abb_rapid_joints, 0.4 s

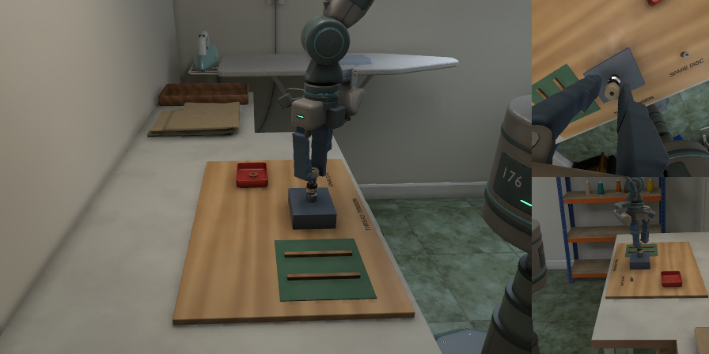R joints 13 42 105 0 33 -134, 561 -123 112, 1 0 -100, -86 -51 -1, 31. Torso joints 253. Camera 874 569 472, -26 -86 -45, -96 29 -1
MoveAbsJ [13.1,42.1,104.6,0.0,32.7,-133.6], vmax, fine, tool0;
g_MoveTo 31.3;
Set_torso [252.6];

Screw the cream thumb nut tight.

MoveAbsJ [13.1,42.3,104.2,0.2,33.0,-142.2], vmax, fine, tool0;
g_MoveTo 0.3;
